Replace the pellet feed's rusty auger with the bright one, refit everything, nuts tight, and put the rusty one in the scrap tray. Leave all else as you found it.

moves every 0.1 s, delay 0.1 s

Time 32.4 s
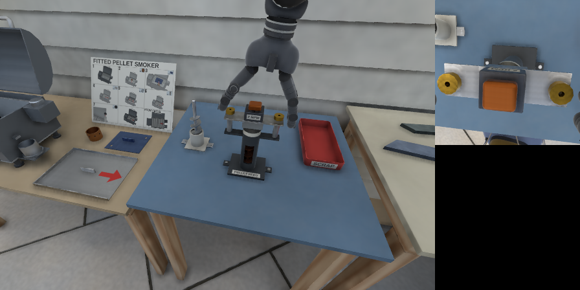C541 R529573368490599503597510478152t500408677i515589678m485589679e603443281

R483500518
R498500533
R507498542
R509499539i500485507
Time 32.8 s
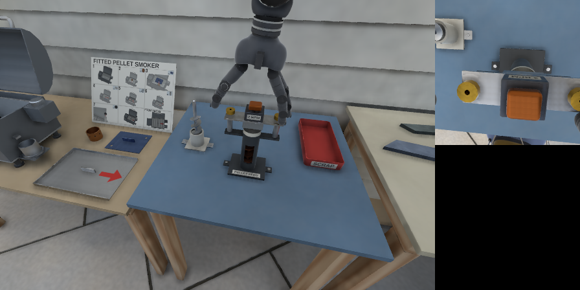C541 R524573373491600502597509477152t500408677i515600674m485592678e598444285

R514498520e503503503
R518500492i500498501m500487505e515497487
R509498462i500501500m500494502e522493476
R493497449i500502499m500499500e518492476
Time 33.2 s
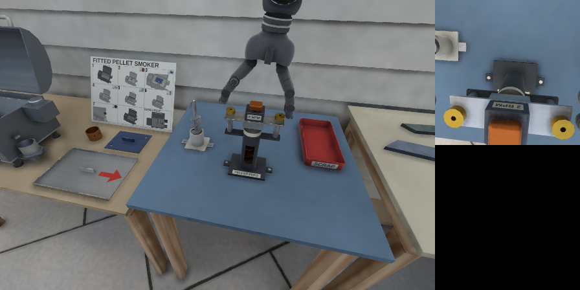C541 R531573376490600502597510478152t500408677i515589679m485589678e599445286

R479498464e503495490
R474500491e490500507
R484501518m500501500e486504517
R499500533m500501500e489507518
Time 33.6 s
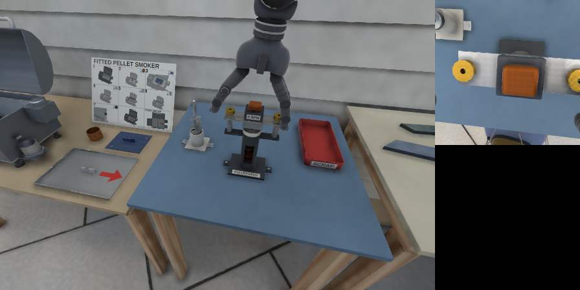C541 R523573366491600503597510478152t500408677i515594676m485589678e600442282

R506498542i500491504e491509519
R508499539i500485507e492509518
R514498523m500491504e503505506
R521499501i500498501m500487506e514501494
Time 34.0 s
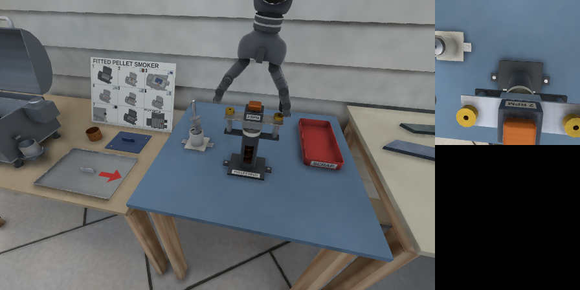C541 R526572381491600502597510477152t500408677i515590678m485597675e595445289

R517498492i500501499m500495502e515499491
Ri500502499m500499500e507500497
hold
hold
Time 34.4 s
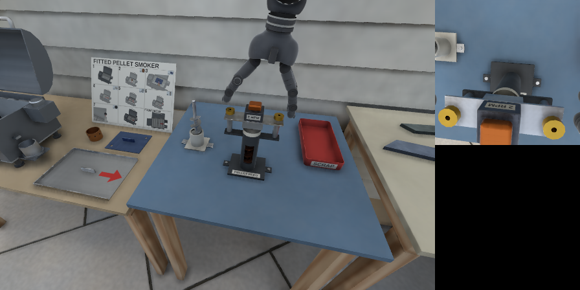C541 R532572379490599503597510478152t500408677i515589678m485589679e599445286

Rm500501500
hold
R500498498
R501498499
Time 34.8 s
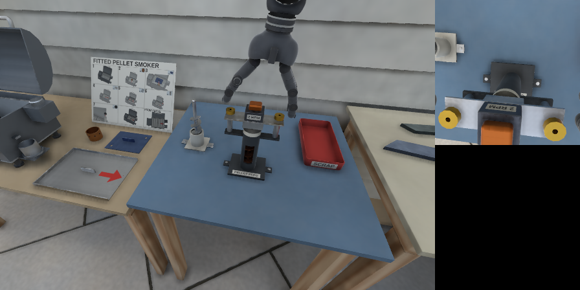C541 R532572379490599503597510478152t500408677i515590678m485591678e599445286

hold
hold
hold
R490500471
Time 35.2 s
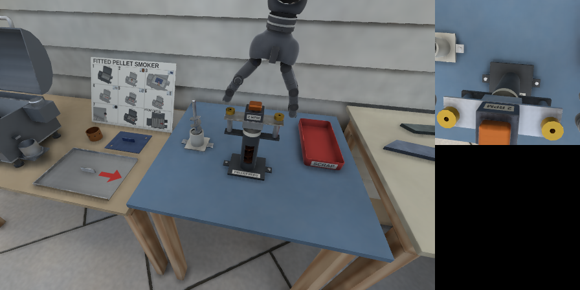C541 R533572379490599502597510478152t500408677i515590678m485591678e599445286

R481500447500500501500e514493479
R475498457
R474498487
R483500516
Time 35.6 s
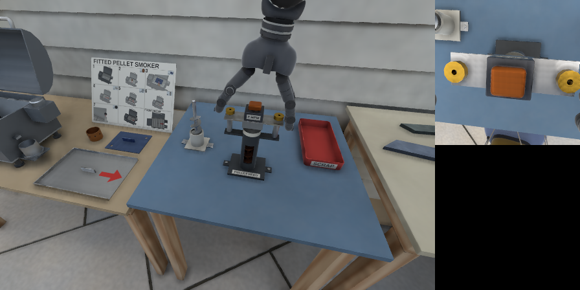C541 R525572365489599503597511478152t500408677i515590678m485591678e602442281

R498500533
R506498542i500491504
R508499539i500485507
R513498519i500491504m500491504e500502503
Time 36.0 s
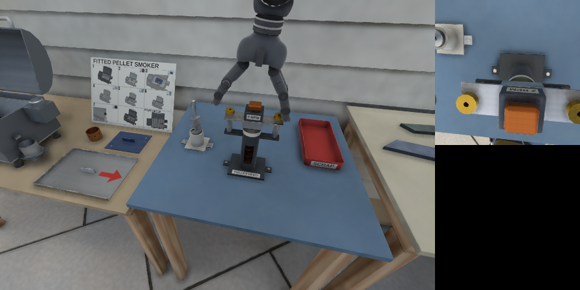C541 R525573377490599502596510476152t500408677i515593677m485602673e597445287

R518499492i500498501m500486506e512496488
R509497463i500501500
R493498449m500498500
R479498464m500501499
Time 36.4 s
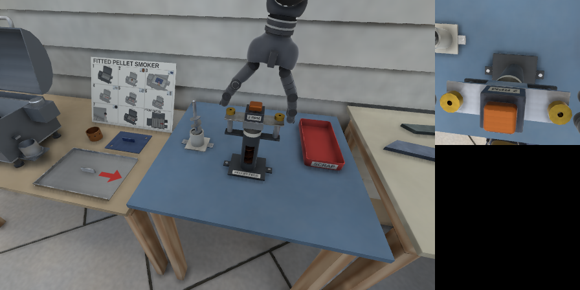C541 R530573370489599502597511478152t500408677i515590679m485588679e601444283

R474499490m500502499
R484501517
R498500533m500501500e486506518
R506498542i500491504
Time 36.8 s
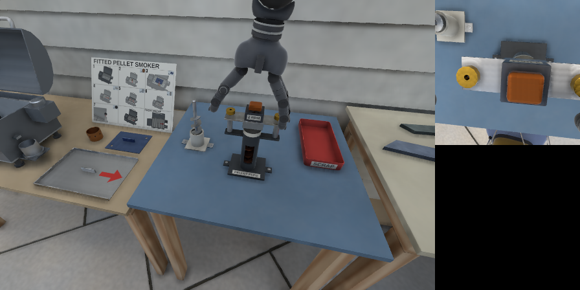C541 R523573369490599502597510477152t500408677i515602673m485590678e600443284

R508499539i500484507
R514498520m500491504
R518499492i500498501m500486507
R509497463i500502499
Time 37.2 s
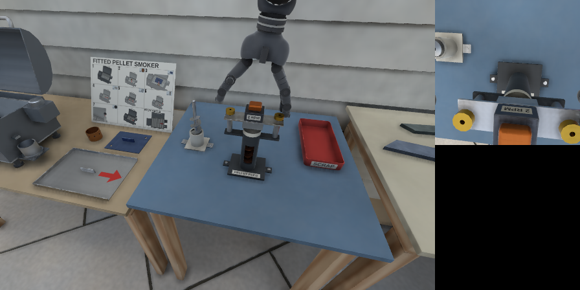C541 R527573380490599501597510477152t500408677i515589679m485595676e597445288

R493497449m500498501e514491475
R478499465m500501499
R473500490
R484501517
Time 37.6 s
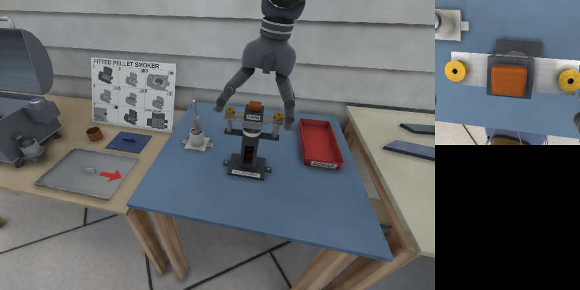C541 R525572365489599503597511478152t500408677i515590678m485589679e602442280

R499500533
R506498542i500491504
R508499540i500484508
R515498523i500490505e499503505
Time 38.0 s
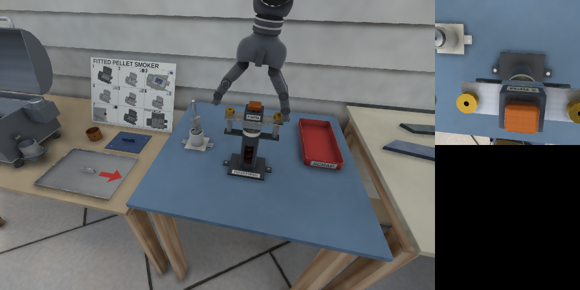C541 R525572377490599502596510476152t500408677i515594676m485602672e597445287

R520499502i500498501m500486507e509499492
R516497492e512498491
R507498495i500502499m500498501e506501498
Rm500501499e500501502
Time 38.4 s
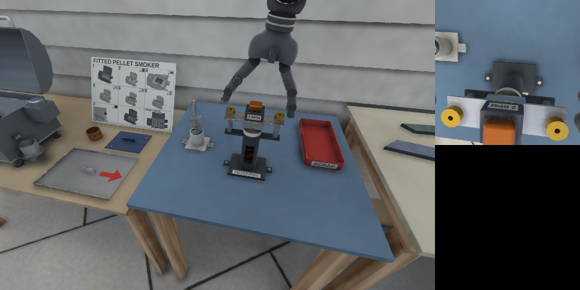C541 R532572379489599502597511478152t500408677i515589679m485589679e599445286

Rm500502499
R498496500500501499500t500504500i500497500m500497500
R501484497500511499500t500512500i500489500m500488500
R503469495500522499500t500512500
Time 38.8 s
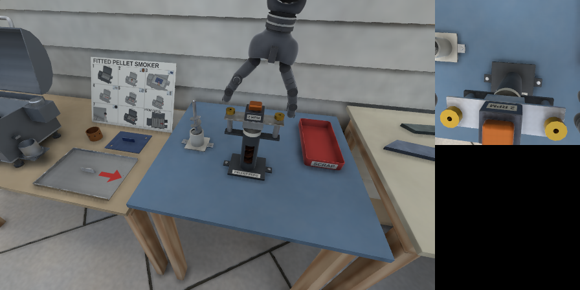C541 R532572379490599502597510476152t500411677i515588679m485588679e599444285

R506456493500532499500t500510499i500490499m500490499
R506449493500537499500t500508499i500491499m500490499
R506446493499540498500t500506500i500490500m500489500
R505445493498541498500t500506500i500489500m500488500e491486479
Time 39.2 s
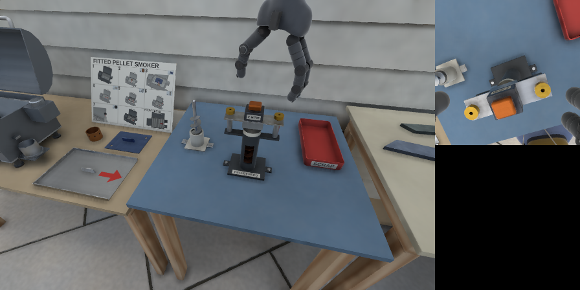C541 R535553376493600507574510434126t500424676i515573678m485572678e602441277

R505445493498541499500t500506500i500488500m500488500e487486480
R506444493499541499500t500507500i500489500m500488500e485487482
R507445492498540499500t500508500i500489500m500488500
R506447492498540499500t500508500i500488500m500488500
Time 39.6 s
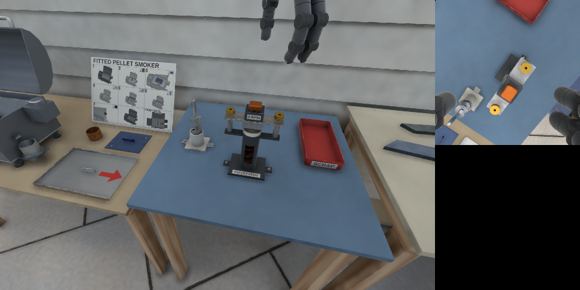C541 R539530374498600508524508403104t500432677i515560678m485558678e599435268

R506454493498535499500t500509500i500489500m500488500
R506461493498530499500t500509500i500488500m500488500
R506477494499523499500t500509500i500488500m500488500
R505495495499518499500t500509500i500488500m500488500
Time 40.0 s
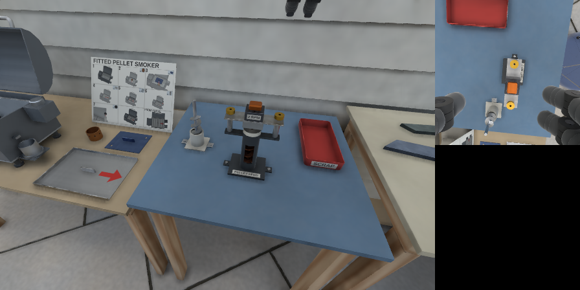C541 R542513371501600506480506402083t500441677i515548678m485546678e592430262

R504518496499522499500t500509500i500488500m500488500e511507511
R502536498499529500500t500512500i500488500m500488500e523515522
R500547499499535500500t500512500i500487500m500488500
R499552499499539501500t500512500i500487500m500488500
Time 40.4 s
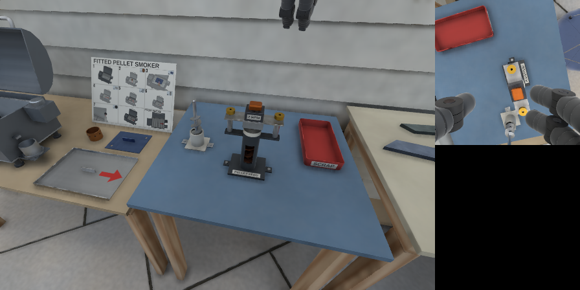C541 R544521369503600504442505419054t500455677i515532678m485530678e597433266

R498554499499540501500t500512500i500487500m500488500
R499554499499541501500t500512500i500487500m500489500e531532534
R499553499499541501500t500512500i500494500m500495500e528533532
R499552499500540502500t500512500i500494500m500495500e527533529
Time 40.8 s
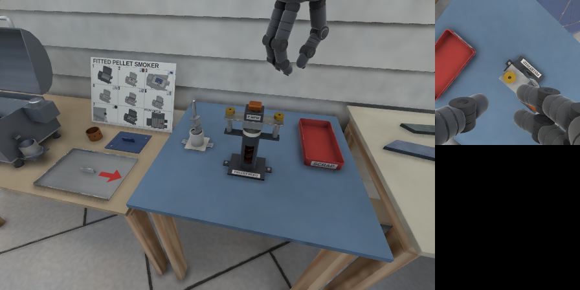C541 R544545369503600501406503465025t500469677i515517679m485517678e610446280

R499549500500537502500t500512500e519523519
R499543499501533501500t500503499i500496499m500496499e514518515
R499531499501524501500t500512495i500489496m500489496e512517513
R499521499500515501500t500503499i500499499m500499499
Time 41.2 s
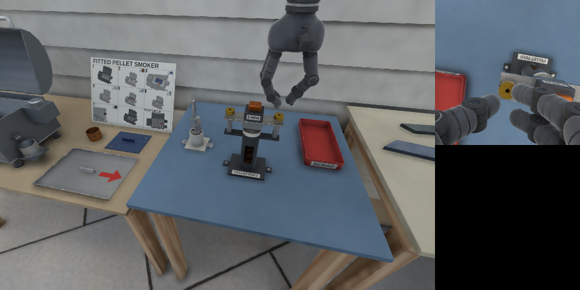C541 R544563369501600500401501511010t500480677i515514678m485513678e618456289

R500510500500507501500t500511497i500494498m500494498
R499502499t500515494i500490495m500490495
Rt500497501i500503501m500503501
Rt500494504i500507503m500508503
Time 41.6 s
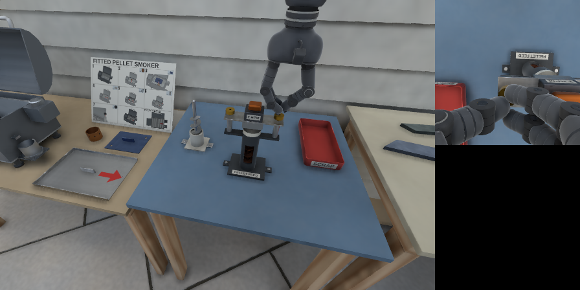C541 R544569369500600500403500525000t500493672i515505675m485505675e621460292

hold
hold
R498499500i500502500
R498499500
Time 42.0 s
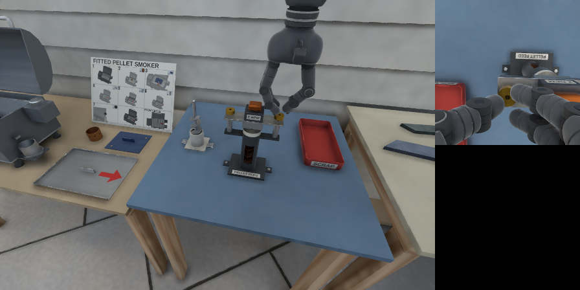C541 R544569369500600500403500525005t500485677i515512678m485513678e621460292

hold
hold
R499505499t500505500i500496500m500495500
R499509498500497500500
R499507498500480500500t500505500i500495500m500495500
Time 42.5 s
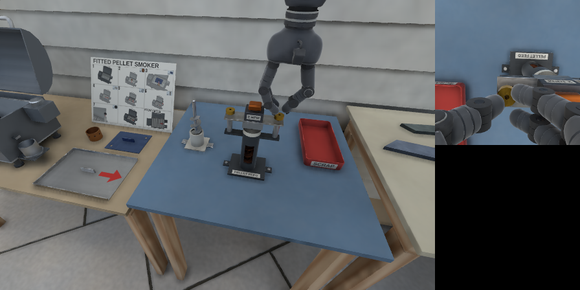C541 R544570369500600500403500524004t500486677i515513678m485513678e621460293

R499502499500461500500t500501500i500499500m500499500e495493495
R499502499500451500500t500504498i500497498m500497498
R498502499500449500500t500507497i500494497m500494497e491490494
R499502500500449500500t500509495i500492496m500492496
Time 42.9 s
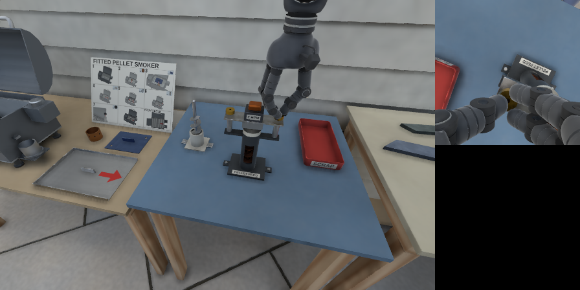C541 R544571369500600500402500479000t500489677i515511679m485511679e619458291

R499502500500449500500t500509496i500492497e491490493
R499502500500449500500
R499502499500449500500
R499502500500449500500e489489493
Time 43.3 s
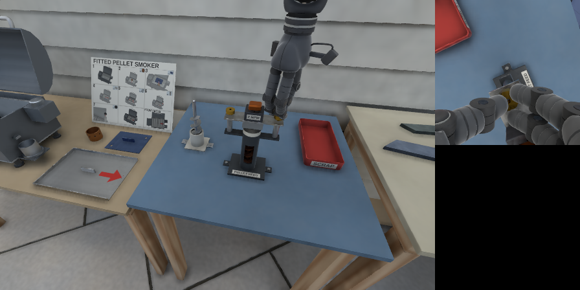C541 R544571369500600500442500419000t500489676i515512678m485511678e615453288

R499502500500448500500
R499502499500449499500
R499502499500449499500e486489493
R499502500500449500500
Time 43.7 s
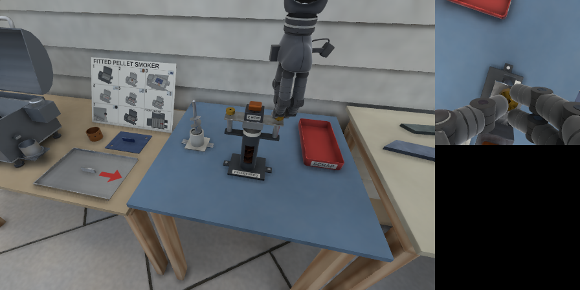C541 R544572369500600500512500401000t500489676i515512678m485511678e610448284

R499502500500448500500e485489492
R499502500500448500500
R499502500500448499500
R499502500500448500500e482490493
